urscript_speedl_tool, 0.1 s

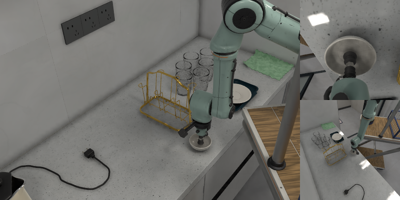R 149 937 910, 1 100 0, -76 0 65, 40. Camera 955, -3 62 78, 100 5 0

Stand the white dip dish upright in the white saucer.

speedl(in_tool([0.001, 0.002, 0.041, 0.02, 0.04, 0.00]), a=5)
rq_move(255)
